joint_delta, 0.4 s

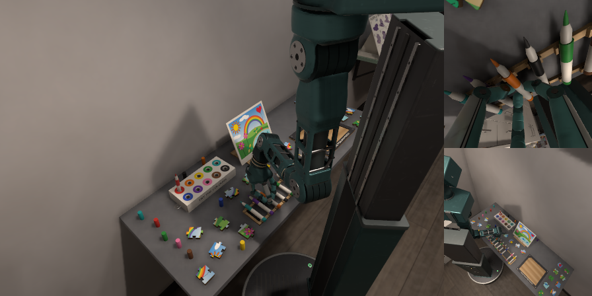R joints 67 -13 99 22 -85 127, 158 -143 23, -31 28 -91, -92 14 36, 13, tips 0 -14 152, 17 10 153, -10 6 152. Torso joints 817. Base. Camera 204 564 873, 12 -76 -64, -99 -11 -7

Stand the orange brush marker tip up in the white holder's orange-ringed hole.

R482501550499459536487t500506497i487493494m507496496 B500500500
